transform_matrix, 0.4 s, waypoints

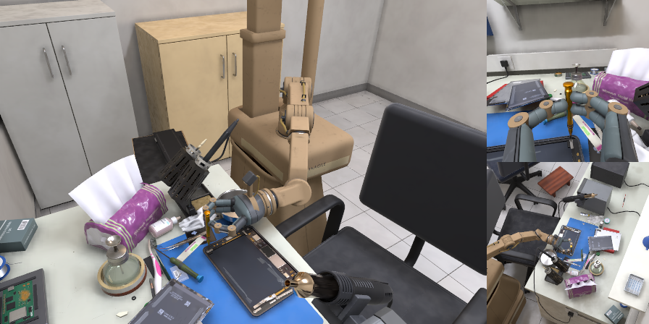R 404 -473 843, -1 -100 2, -100 1 0, 2, tips 0 -7 107, 10 9 110, -10 9 110. Camera 892 -659 1337, -73 40 -55, 49 87 0
matrix: -0.001 -1.000 -0.008 0.404 0.016 0.008 -1.000 -0.473 1.000 -0.001 0.016 0.843; gripper: 0.002; thumb: 0.000 -0.007 0.107; index: 0.010 0.009 0.110; middle: -0.010 0.009 0.110

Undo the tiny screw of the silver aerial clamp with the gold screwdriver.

matrix: -0.002 -0.964 0.264 0.404 0.016 -0.264 -0.964 -0.473 1.000 0.002 0.016 0.843; gripper: 0.000; thumb: 0.000 0.008 0.089; index: 0.010 -0.002 0.104; middle: -0.010 -0.002 0.105
